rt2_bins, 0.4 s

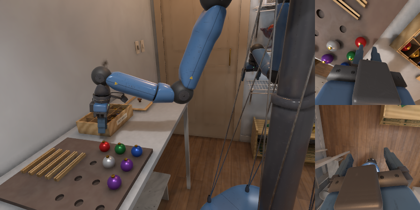R 412 -432 81, 29 -19 -94, -54 -84 0, 94. L 262 661 109, 7 17 -98, 93 -38 0, 26. Base. Camera -489 751 477, 84 -40 -37, -46 -88 -9

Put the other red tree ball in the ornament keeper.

0 128 128 128 128 128 128 0 112 132 120 128 127 135 184 128 128 128
